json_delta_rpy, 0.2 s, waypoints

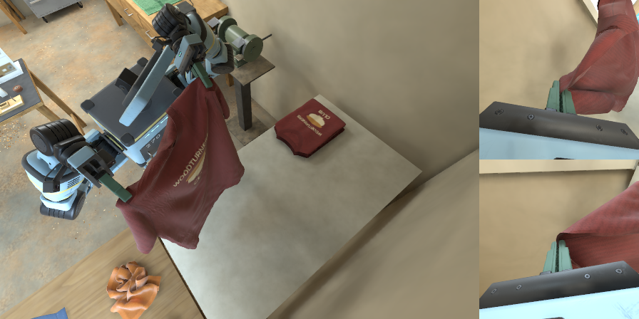R 556 -290 731, 95 0 -32, -32 -11 -94, 2. L 484 71 731, 85 -29 -44, -51 -21 -83, 2. Base. Camera 897 -256 1215, -34 34 -88, 79 61 -7

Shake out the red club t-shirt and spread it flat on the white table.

{"right": {"position": {"x": 22.0, "y": -29.7, "z": -0.9}, "rotation": {"roll": -1.5, "pitch": 0.5, "yaw": -1.0}, "grip": 0.00}, "left": {"position": {"x": 0.4, "y": -34.2, "z": -0.8}, "rotation": {"roll": -5.5, "pitch": 3.4, "yaw": -1.7}, "grip": 0.00}}
